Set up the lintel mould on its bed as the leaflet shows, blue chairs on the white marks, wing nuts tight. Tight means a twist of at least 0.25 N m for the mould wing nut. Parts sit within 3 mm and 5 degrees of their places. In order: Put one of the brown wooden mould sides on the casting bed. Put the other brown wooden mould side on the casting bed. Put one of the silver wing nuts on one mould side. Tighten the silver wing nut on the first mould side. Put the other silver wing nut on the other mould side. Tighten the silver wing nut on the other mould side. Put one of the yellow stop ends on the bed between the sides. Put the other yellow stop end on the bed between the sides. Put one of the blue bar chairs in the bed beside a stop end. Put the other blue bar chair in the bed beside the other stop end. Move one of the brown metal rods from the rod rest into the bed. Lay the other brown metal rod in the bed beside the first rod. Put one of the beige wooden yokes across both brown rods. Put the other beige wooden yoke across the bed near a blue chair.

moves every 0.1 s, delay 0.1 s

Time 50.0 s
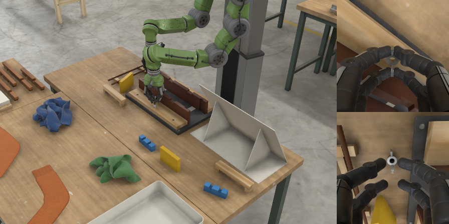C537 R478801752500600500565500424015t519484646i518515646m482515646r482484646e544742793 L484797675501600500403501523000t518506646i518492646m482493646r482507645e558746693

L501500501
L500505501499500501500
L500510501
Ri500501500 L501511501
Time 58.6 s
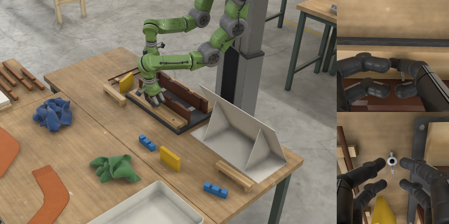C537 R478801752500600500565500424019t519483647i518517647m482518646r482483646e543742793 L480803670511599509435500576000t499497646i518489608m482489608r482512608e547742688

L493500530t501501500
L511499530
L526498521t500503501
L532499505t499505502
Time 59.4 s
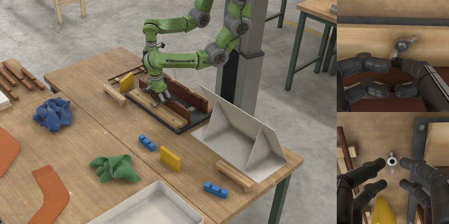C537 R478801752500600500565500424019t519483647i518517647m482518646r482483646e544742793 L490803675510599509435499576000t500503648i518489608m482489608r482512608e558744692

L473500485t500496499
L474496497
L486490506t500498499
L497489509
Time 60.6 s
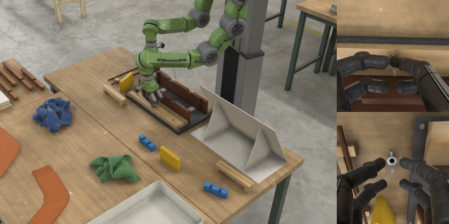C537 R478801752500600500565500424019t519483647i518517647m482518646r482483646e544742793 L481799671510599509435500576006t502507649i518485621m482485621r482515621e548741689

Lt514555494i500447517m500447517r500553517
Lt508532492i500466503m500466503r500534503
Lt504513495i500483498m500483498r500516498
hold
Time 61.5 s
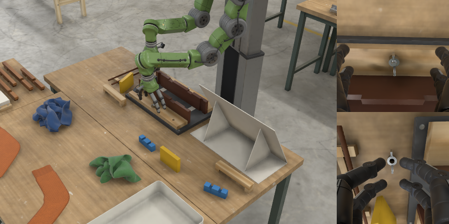C537 R478801752500600500565500424019t519483647i518517647m482518646r482483646e544742793 L481799672510599509435500576116t518564649i518433648m482433648r482566648e548741689

Lt500478504i500514503m500514503r500486503
Lt500477501i500514502m500514502r500486502
Li500514502m500514502r500486502
Lt500488499i500514501m500514501r500486501
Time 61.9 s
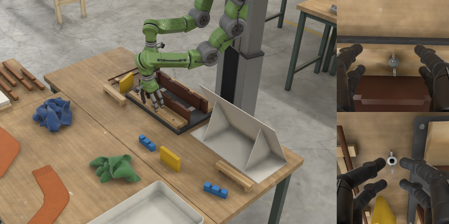C537 R478801752500600500565500424019t519483647i518517647m482518646r482483646e544742793 L481799671510599509435500576065t518533654i518451652m482451652r482548652e548741689

Lt500491498i500514500m500514500r500486500
Lt500491498i500514500m500514500r500486500
Lt500492497i500514499m500514499r500486499
Lt500492496i500514498m500514498r500487498
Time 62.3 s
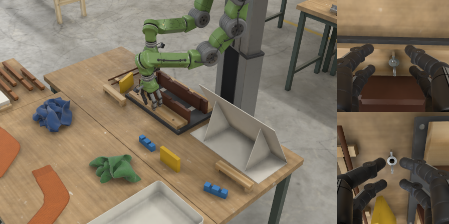C537 R478801752500600500565500424019t519483647i518517647m482518646r482483646e544742793 L481799671510599509435500576038t518522651i518467653m482467653r482531653e548741689

L502499501500499500500t500490495i500520494m500520494r500481494
L507499507499495499500t500495497i500513495m500513495r500488495
L512500512499492499500
L509504510
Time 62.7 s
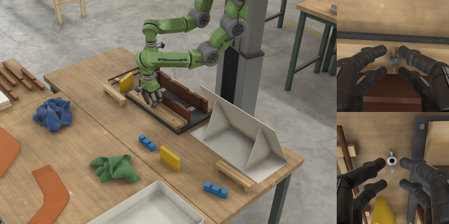C537 R478801752500600500565500424019t519483647i518517647m482518646r482483646e544742793 L483799673511599509431501573013t518514647i518484647m482484648r482516648e549742689

L504507505500498500500
L501508501
L500508500
hold
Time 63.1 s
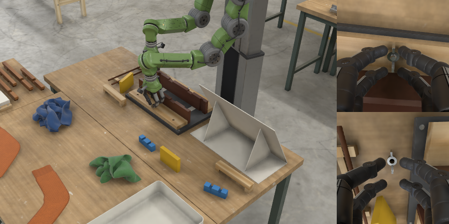C537 R478801752500600500565500424019t519483647i518517647m482518646r482483646e544742793 L484802675510599509429501571013t518514647i518485647m482485647r482515647e552743691

L501501500
hold
hold
L501500500500503501500t500497500i500504500m500504500r500496500
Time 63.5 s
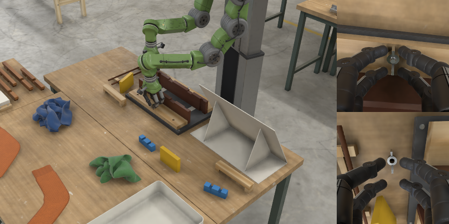C537 R478801752500600500565500424019t519483647i518517647m482518646r482483646e544742793 L484803675510599509429501571013t518514647i518485647m482485647r482515647e552743691

L501500500500506501500t500494500i500506500m500506500r500494500
L501500500501506500500
L501499501501505500500t500494500i500506500m500506500r500494500
L501499500501505501500t500494500i500506500m500506500r500499500
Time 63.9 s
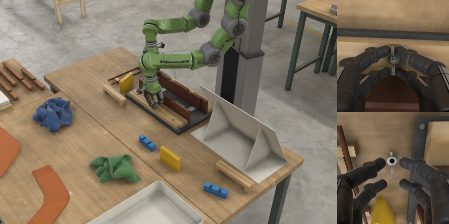C537 R478801752500600500565500424019t519483647i518517647m482518646r482483646e544742793 L484803675511599509435500576002t518508647i518490647m482491647r482511648e552743691

L501499500501508501500t500495497i500508496m500508496r500491496
L501500500501516502500t500487492i500523487m500520488r500477487
L501500501502524502500t500478485i500535476m500530479r500463476e499502500
L500499500503528503500t500476485i500537474m500531478r500461474
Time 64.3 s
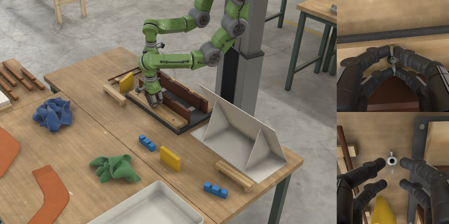C537 R478801752500600500565500424019t519483647i518517647m482518646r482483646e544742793 L484804675510599509449498586000t518506646i518491647m482495645r482510647e552743691

L500498500503529503500t500477486
L501498500503529503500t500478486m500530480
L500498501503527503500i500536475r500463475
L500498501502518502500
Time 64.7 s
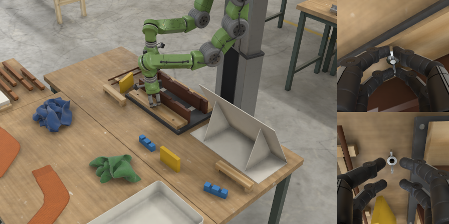C537 R478801752500600500565500424019t519483647i518517647m482518646r482483646e544743793 L484804675510599509492492599000t519504645i518491647m482497644r482510647e552743691

hold
hold
Lt500480487i500538475m500528481
R501501501
R501511501500499500500
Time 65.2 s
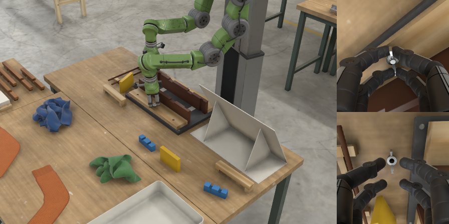C537 R478801752500600500565500424019t519483647i518517647m482518646r482483646e544743793 L484804675510599509497491600000t519504645i518490647m482497644r482510647e552743691

R500521502e500500500
R500523502499499500500
R501518502499499500500
R501510501
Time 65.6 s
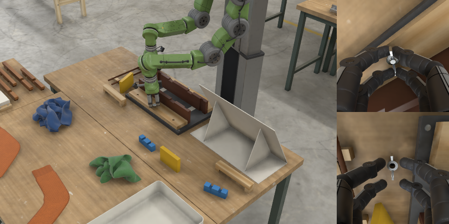C537 R478810752500600500566500425019t519483647i518517647m482518646r482483646e544743793 L484804675510599509497491600000t519504645i518490647m482497644r482510647e552742691

R501503501 Li500538474m500527482
hold
hold
hold
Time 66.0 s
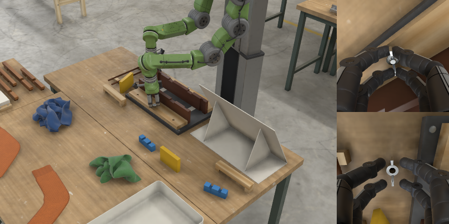C537 R478811752500600500567500425019t519483647i518517647m482518646r482483646e544743793 L484804675510599509497491600000t519504645i518490647m482497644r482510647e552742691

hold
hold
R500499501
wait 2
Lt499480488m500526483r500461474
hold
R501501501t500505500i500495500m500495500r500504500 L501497501t500490494i500522489m500514492r500478489
R501503501 Lt501500500i500501500m500501500r500499500
R501503501t500506500i500495500r500505500 L501496501t500501500i500499500m500499500r500501500
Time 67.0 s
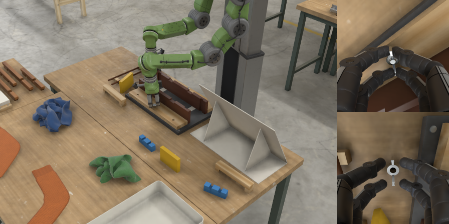C537 R478811753500600500567500425017t519484647i518517647m482517646r482483646e544743793 L484804675510599509497491600000t518504645i518490647m482497644r482510647e552742691

R501503501t500506500i500494500m500495500r500505500 Lt500502500i500499500m500499500r500501500
Rt500505500i500495500m500495500r500505500 Li500500499m500499499r500501499
R501501500t500505500i500494500m500495500r500505500 Lt500503500i500499499m500498499r500502499
Rt500505500i500494500m500495500r500505500 Lt500507500i500497498m500492500r500505499
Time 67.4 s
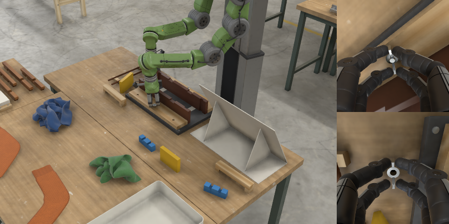C537 R478813753500600500566500425003t519491647i518510647m482511647r482489647e544744793 L484803675510599509498491600004t519506645i518486648m482494645r482513647e552742691

Rt500501499i500499499m500495500r500505500 L500499500t500507501i500497499m500492501r500504500
R501492500t500506497i500492496m500494497r500506497 L500490500t500506501r500501500
R501477500t500515492i500479489m500482490r500518490 L501476500i500500501m500496501
R504459497500498500500t500522487i500468481m500471481r500529481 L503466491499494500500i500501500m500498501
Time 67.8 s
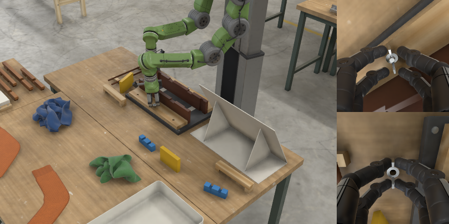C537 R478812753500600500566500425001t519492647i518509647m482508647r482491647e544743793 L484801675510599509499491600014t519513646i518484646m482487645r482517647e552742691

R511446492500496500500t500524486i500466479m500469480r500531480 L507464475498483499500i500501500
R520444483500493500500e499494501 L511472458496471498500e498483488
R530451473500490500500e496500501 L514485445495462498500t500501500e498486484
R539464464501486499500 L514496438495458498500
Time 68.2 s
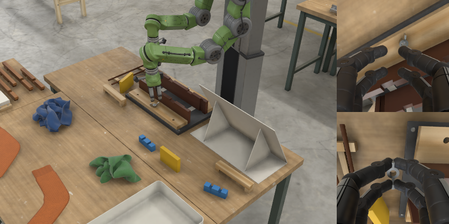C537 R484789748499600499572500431000t519494646i518508646m482507646r482493645e544740795 L487787662508599508469495595014t519515646i518484647m482485646r482516646e552736686

R546479458501483499500 L514502436495457498500
R549489456500482499500 L514502436495456499500
R551497456500482498500 L515503437494456499500
R552502456500482498500 L515503437494456499500
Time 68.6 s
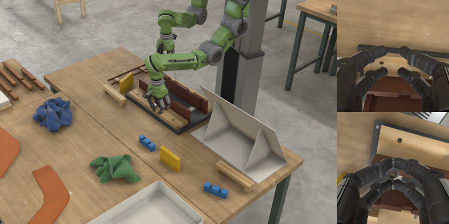C537 R502781730499600500586501449000t519494646i518508646m482507646r482493645e538740794 L492788635506600506418501558015t519516646i518484647m482485646r482516646e549735676

R552505456499481499500 L515503436495456500500
R546511461499483499500e493494480 L515503436495456501500e497498482
R537517468499487499500 L515504436495456501500e494492465
R526519479499491498500e499502490 L514503438496457500500e493486462
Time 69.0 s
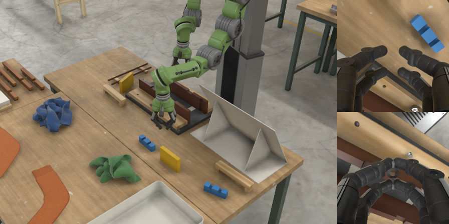C537 R522784712499600501596501472000t519494646i518508646m482507646r482493645e534739785 L498790608503600503400503496015t519516646i518484647m482485646r482516646e546733662

R513517491 L514502440497458501500
R504511498 L512501447497463501500
R501505501 L510500459497471501500
L506500475497481501500
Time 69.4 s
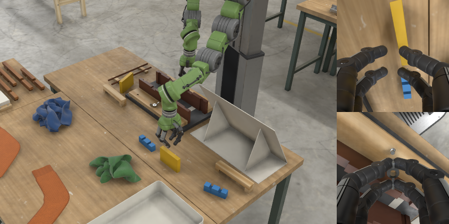C537 R527791708500600501598500478000t519494646i518508646m482507646r482493645e534740784 L502791586501600502415502447015t519516646i518484647m482485646r482516646e544726649

R501500502499500500500 L503499490498491501500
L501499499
hold
hold
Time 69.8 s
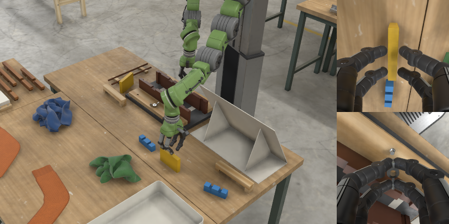C537 R527791708500600500598500478000t519494646i518508646m482507646r482493645e534741784 L504791578500600500425500433015t519516646i518484647m482485646r482516646e544723644

hold
hold
L500499502
hold
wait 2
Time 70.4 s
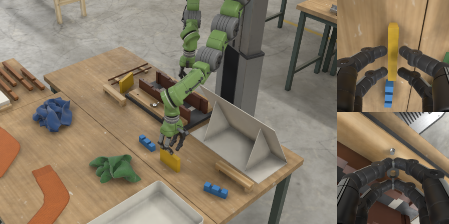C537 R527791708500600500598500478000t519494646i518508646m482507646r482493645e534741784 L504791579500600500425500434015t519516646i518484647m482485646r482516646e544723645

R501506506500499500500 Lt500506500i500494500m500494500r500506500
R502513511 Lt500509500i500491500m500490500r500509500
R502515512500499500500 Lr500509500
R503513511500499500500
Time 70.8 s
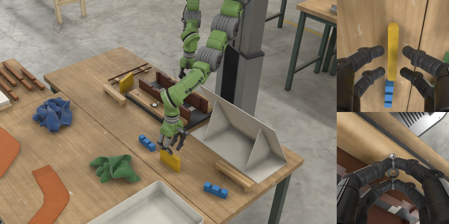C537 R527795711500600500598500479000t519494646i518508646m482507646r482493645e534742788 L504791579500600500425500434030t519523646i518477647m482477646r482523646e544723645

R502507507
R501502503
hold
hold
R500504501499499500500
